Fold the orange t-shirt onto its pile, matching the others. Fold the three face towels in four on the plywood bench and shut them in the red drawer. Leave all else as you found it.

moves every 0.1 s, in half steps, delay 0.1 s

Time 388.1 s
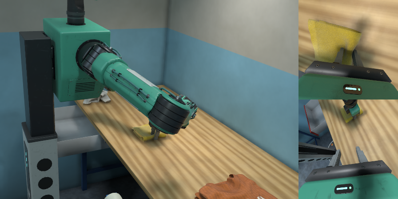C522 R532674594470577557596522520050e523603477 L523723665488597523544526414030e457661711

hold
L494502506500500500495
L494502509
L495502508500500500496
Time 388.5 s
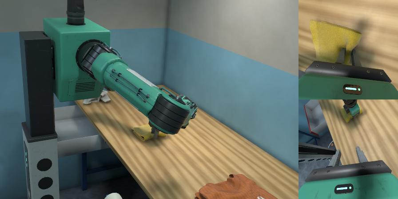C522 R532674594470577557596522520050e523603478 L522723666488596524544526414022e457661712

L494502506
L494502506500500500495
L494502509
hold
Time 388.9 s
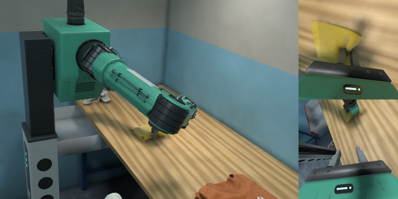C522 R532674594470577557596522520050e523603478 L522723667488596524544527414016e456661712

L494502506
L496502505500500500492
L496502505500500500492
L497502502500498500494
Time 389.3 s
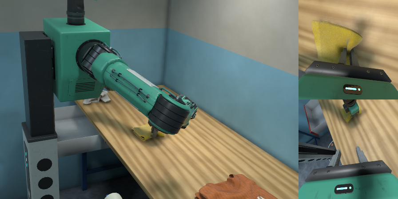C522 R532674594470577557596522520050e523603478 L522722667488596524544527414012e456661713

L497504502499498498494
L497504502499500498495
hold
hold
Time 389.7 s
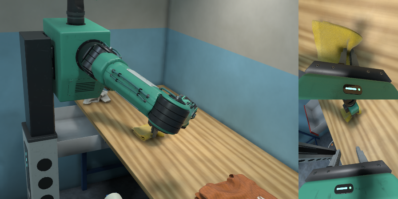C522 R532674594470577557596522520050e523603478 L521722667488597524544526414011e456661713

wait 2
L495492508
L493482511497500499500
L490476514496500498500
L490474514496498498500
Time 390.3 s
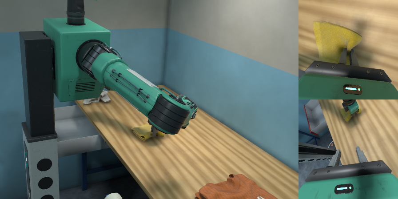C522 R532675594470577557596522520050e523603478 L521721668489597523544525414011e455661714

L491474513e496488519
L493472511497500499500
L493472511497500499500
L492474510496500498500
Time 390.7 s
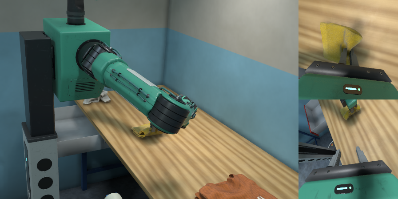C522 R532674594470577557596522520050e523603477 L520715671490597520545523414011e453659719

L491472515496500498500
L487468520493500497500
L488466522493498497500
L486466523493498497500
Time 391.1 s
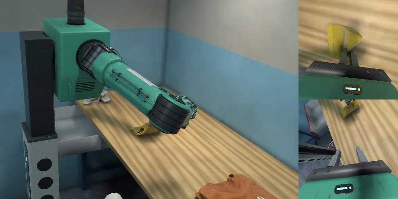C522 R532674594470577557596522520050e523603477 L518709674491598517545519413010e450657723

L487466520493500497500
L487468520493500497500
L487468520493500497500
L486466523495500496500
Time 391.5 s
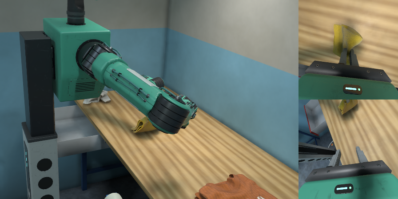C522 R532674594470577557596522520050e523603477 L516702678493599512546514412010e446655728

L480460524492500495500
L472454527492500495500
L469454529491500496500e465478539
L469454529491500496500e468464546
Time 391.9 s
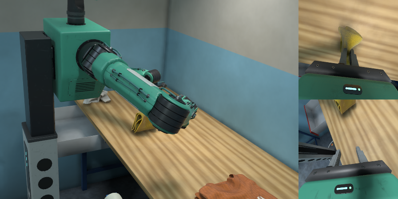C522 R532674594470577557596522520050e523603477 L512694683497600507546508412010e440653735

L469452529492500495500e469452553
L470456528492498495500e470460543
L480472517
hold
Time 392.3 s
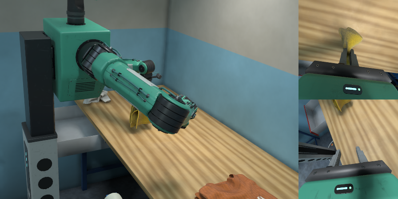C522 R532674594470577557596522520050e523603477 L506684690500600502546501411010e433644745

hold
hold
hold
hold
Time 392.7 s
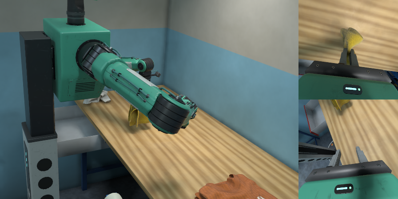C522 R532674594470577557596522520050e523603477 L505683690500600501547501411010e432644745

hold
hold
hold
hold
